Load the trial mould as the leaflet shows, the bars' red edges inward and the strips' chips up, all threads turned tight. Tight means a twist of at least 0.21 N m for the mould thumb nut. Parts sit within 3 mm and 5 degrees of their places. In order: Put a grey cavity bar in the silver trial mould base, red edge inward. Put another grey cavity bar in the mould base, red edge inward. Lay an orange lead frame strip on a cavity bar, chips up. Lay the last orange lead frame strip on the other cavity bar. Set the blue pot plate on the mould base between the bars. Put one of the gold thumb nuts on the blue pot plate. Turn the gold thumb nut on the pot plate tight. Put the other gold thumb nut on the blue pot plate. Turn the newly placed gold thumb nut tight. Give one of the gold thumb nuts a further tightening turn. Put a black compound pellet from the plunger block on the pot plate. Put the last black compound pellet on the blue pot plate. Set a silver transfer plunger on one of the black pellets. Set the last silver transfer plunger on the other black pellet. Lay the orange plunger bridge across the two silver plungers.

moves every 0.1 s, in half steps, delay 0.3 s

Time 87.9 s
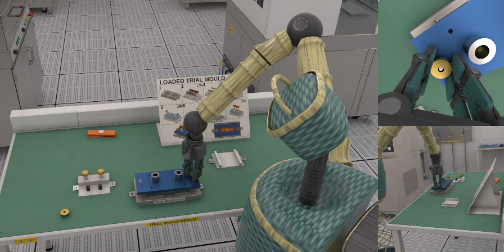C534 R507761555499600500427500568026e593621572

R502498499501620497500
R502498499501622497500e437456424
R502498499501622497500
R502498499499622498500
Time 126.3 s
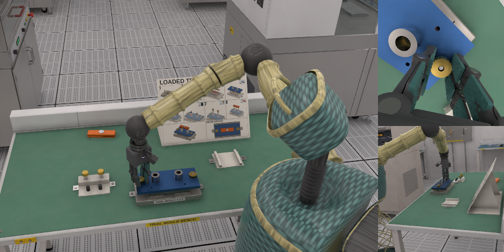C534 R457761546500600500419500441026e560653583

R499498498500608500500e489464476
R499498498500610500500
R499498498502610499500e484460470
R499498498502612499500
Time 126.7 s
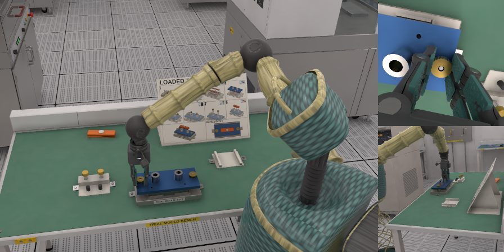C534 R457761546500600500400500501026e558648580

R497498499500612500500e482458462
R497498499500612500500
R497498499500612500500e477456455
R497498499500612500500
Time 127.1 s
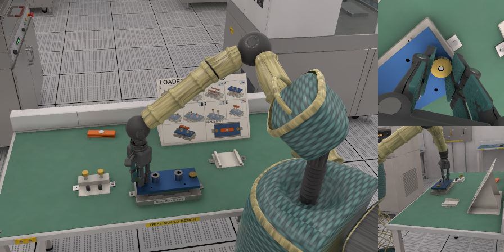C534 R457761546500600501433499574026e555640573

R497498499500612500500e473454446
R496498501500612500500
R496498501500612500500e469456436
R496498501502612499500
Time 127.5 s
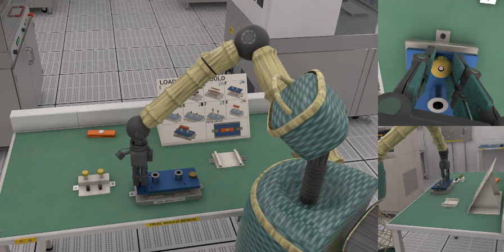C534 R458762545500600500510500600026e550630564

R496498501502612499500e465460427
R496498501502612499500
R496498501502612499500
R496498501502612499500e461470420
